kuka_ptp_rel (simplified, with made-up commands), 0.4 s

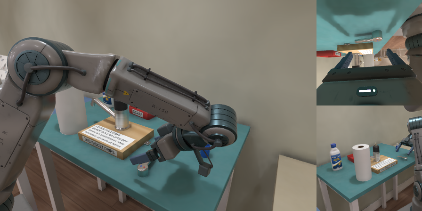R joints 26 26 -23 91 37 113 29, 421 -174 65, -12 80 -58, -99 -15 -1, 104. Torso joints 276. Camera 100 -495 385, 69 61 -38, 67 -75 1

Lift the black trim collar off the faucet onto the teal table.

PTP_REL {A1 -0.06, A2 -0.25, A3 -0.12, A4 -0.59, A5 0.11, A6 0.71, A7 0.50}
SET_torso({t1 36.2})
